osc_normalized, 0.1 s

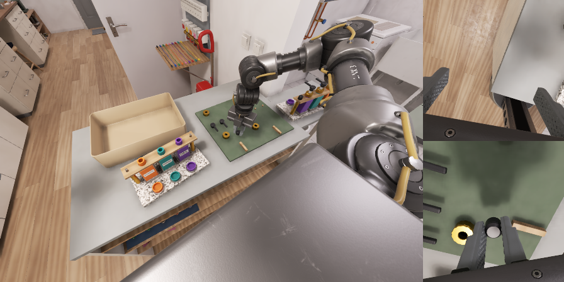R 426 -407 61, 1 1 -100, -90 -43 -1, 20. L 522 356 269, 0 0 -100, 0 -100 0, 110. Base. Head -34 53. Camera 111 -43 603, 50 -34 -80, -56 -83 0

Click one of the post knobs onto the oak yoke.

[0.031, 0.120, 0.064, -0.007, 0.002, 0.015, 1.00, 0.000, 0.000, 0.000, 0.000, 0.000, 0.000, -1.00, 0.000, 0.000, 0.000, 0.000, 0.000]
